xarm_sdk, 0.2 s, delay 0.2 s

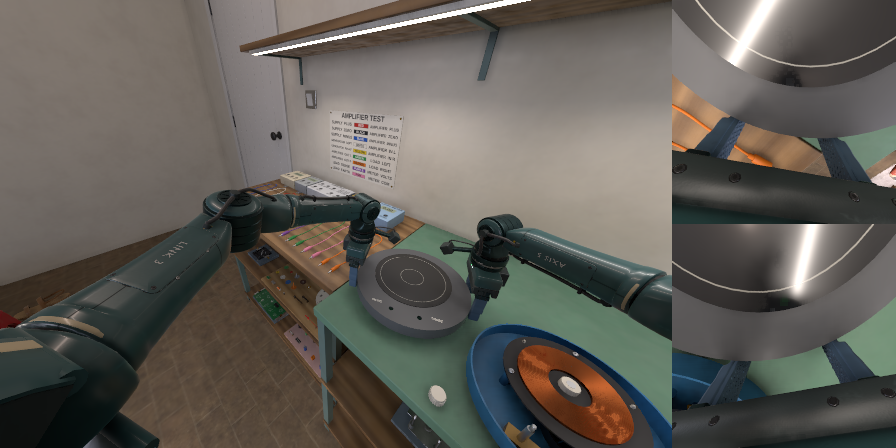R 594 -150 30, -2 -3 -100, 100 -1 -2, 80. L 596 146 31, -1 3 -100, -100 0 1, 81. Base. Camera 114 32 486, 80 30 -51, 35 -94 0
right.set_servo_cartesian([594.4, -150.5, 30.3, -179.1, 1.7, 89.7])
right.set_gripper_position(618)
left.set_servo_cartesian([595.9, 146.4, 30.6, 179.4, 1.8, -90.3])
left.set_gripper_position(623)
base.move(0.0, 0.0, 0.0)

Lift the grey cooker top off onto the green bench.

right.set_servo_cartesian([592.2, -134.0, 17.1, -179.5, 0.3, 90.4])
right.set_gripper_position(616)
left.set_servo_cartesian([594.6, 130.6, 17.3, 179.8, 0.5, -90.7])
left.set_gripper_position(621)
base.move(-0.2, -0.2, 0.0)
